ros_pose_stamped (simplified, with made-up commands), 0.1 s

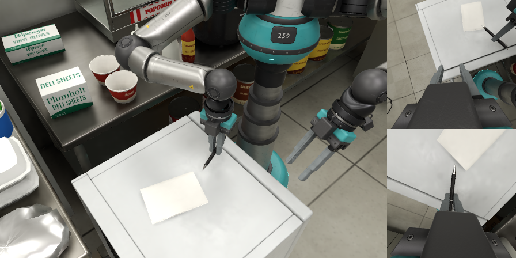R 333 -158 919, -1 0 -100, -39 -92 0, 9. L 433 30 1004, 26 -44 -86, -87 -49 -1, 40. Camera 885 -153 1616, -66 -8 -75, -11 99 0
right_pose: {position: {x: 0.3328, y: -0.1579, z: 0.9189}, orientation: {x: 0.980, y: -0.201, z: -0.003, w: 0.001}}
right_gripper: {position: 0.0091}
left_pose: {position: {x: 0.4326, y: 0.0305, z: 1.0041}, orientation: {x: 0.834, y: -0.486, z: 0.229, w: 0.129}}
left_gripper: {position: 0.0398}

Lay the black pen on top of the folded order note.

right_pose: {position: {x: 0.3340, y: -0.1591, z: 0.9179}, orientation: {x: 0.979, y: -0.203, z: -0.003, w: 0.002}}
right_gripper: {position: 0.0060}
left_pose: {position: {x: 0.4326, y: 0.0305, z: 1.0041}, orientation: {x: 0.833, y: -0.487, z: 0.230, w: 0.129}}
